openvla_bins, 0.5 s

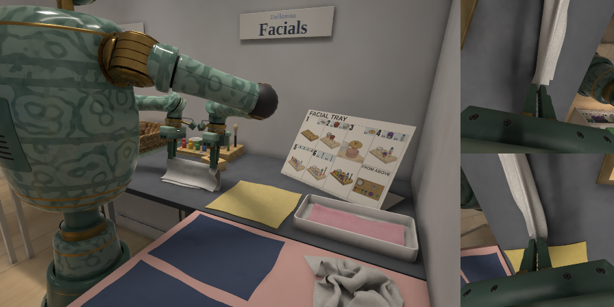R -60 42 1012, -8 98 16, 49 -10 86, 4. L -237 10 1110, -9 98 17, -49 11 -87, 6. Base. Camera 448, 1 -95 -31

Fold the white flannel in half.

140 142 154 119 126 134 0 139 142 153 120 127 132 16 128 128 128
